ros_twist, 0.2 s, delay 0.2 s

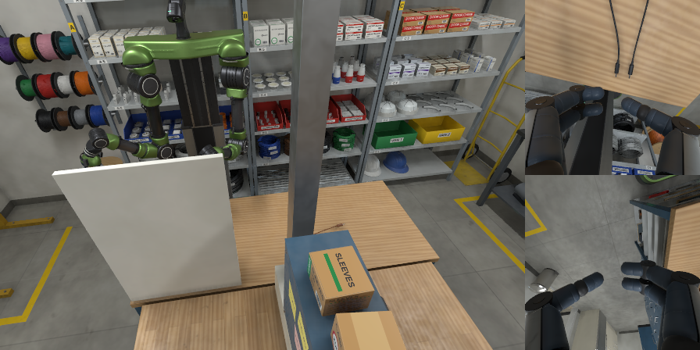R 303 -518 223, 22 -4 -97, 17 99 0, 22, tips 0 -20 129, 12 19 130, -12 19 131. L 397 -7 156, -12 0 -99, 16 -99 -2, 22, tips 0 20 130, 12 -19 131, -12 -19 130. Base. Camera 1505 178 1113, -78 9 -63, 14 99 -3

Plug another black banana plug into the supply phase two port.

right_twist: {linear: {x: 0.000, y: -0.004, z: -0.002}, angular: {x: 0.00, y: 0.00, z: 0.00}}
right_gripper: {position: 0.022}
right_thumb: {thumb_x: 0.000, thumb_y: 0.000, thumb_z: 0.000}
right_index: {index_x: 0.000, index_y: 0.000, index_z: 0.000}
right_middle: {middle_x: 0.000, middle_y: 0.000, middle_z: 0.000}
left_twist: {linear: {x: 0.000, y: -0.016, z: -0.137}, angular: {x: 0.01, y: 0.00, z: -0.02}}
left_gripper: {position: 0.022}
left_thumb: {thumb_x: 0.000, thumb_y: 0.000, thumb_z: 0.000}
left_index: {index_x: 0.000, index_y: 0.000, index_z: 0.000}
left_middle: {middle_x: 0.000, middle_y: 0.000, middle_z: 0.000}
cmd_vel: {linear: {x: -0.001, y: -0.002}, angular: {z: 0.00}}
